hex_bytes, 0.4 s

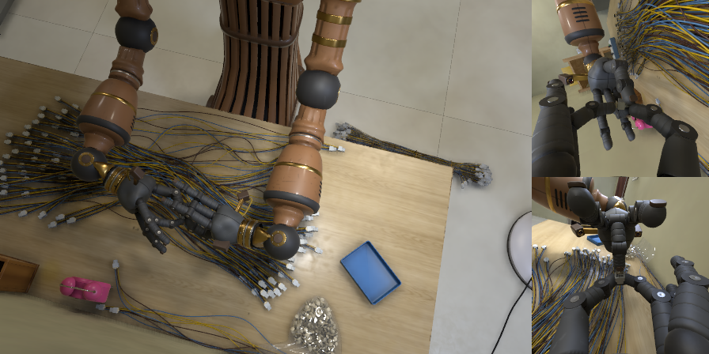R -187 916 203, 86 17 -47, -38 -38 -84, 4, tips 0 -13 145, 23 78 145, 0 9 146, -23 78 145. L -181 907 204, -93 22 28, 10 92 -38, 17, tips 0 21 129, 23 -86 142, 0 -14 131, -23 -78 145. Camera 1056, 1 95 31, 100 -1 0

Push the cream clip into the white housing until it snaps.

7F180C7E47F87FD801FFF80084A7CF8008008008007A37B68008008007E87FE82B803808802FBF800800800800800800800800800800800800
